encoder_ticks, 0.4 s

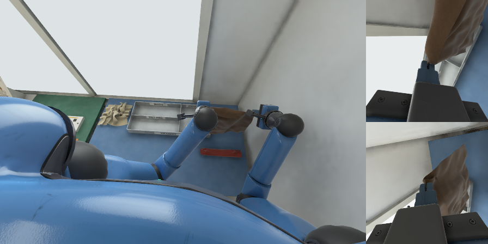R joints 4 8 132 12 -96 80, 552 -201 358, 69 16 -71, -69 -16 -71, 2. L joints -37 9 131 -34 -104 -60, 496 53 358, 69 16 -71, -69 -15 -70, 3. Torso joints 806. Base. Camera 95 19 896, 49 15 -86, 29 -96 0
2089,2136,3553,2181,955,2953,2,1627,2153,3534,1664,860,1369,3,806,0,0,2048

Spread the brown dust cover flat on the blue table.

2084,2133,3563,2176,953,2956,0,1626,2145,3547,1661,861,1370,1,806,-40,33,2116
